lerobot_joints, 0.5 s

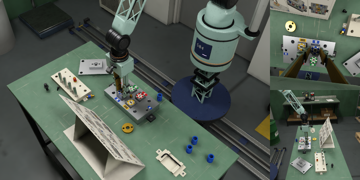R joints 3 44 105 1 31 -3, 792 -37 95, 0 1 -100, -1 -100 -1, 45. Torso joints 167. Base. Camera 1390 741 1198, -44 -50 -75, -74 67 -1
{"j1.pos": 2.9, "j2.pos": 43.8, "j3.pos": 105.0, "j4.pos": 0.6, "j5.pos": 31.5, "j6.pos": -3.0, "grip.pos": 26, "t1.pos": 166.6, "forward.pos": 0.0, "left.pos": 0.0, "turn_left.pos": 0.0}

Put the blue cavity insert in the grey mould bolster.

{"j1.pos": 2.9, "j2.pos": 44.7, "j3.pos": 105.2, "j4.pos": 0.5, "j5.pos": 30.4, "j6.pos": -3.0, "grip.pos": 20, "t1.pos": 166.6, "forward.pos": 0.0, "left.pos": -0.1, "turn_left.pos": 0.0}
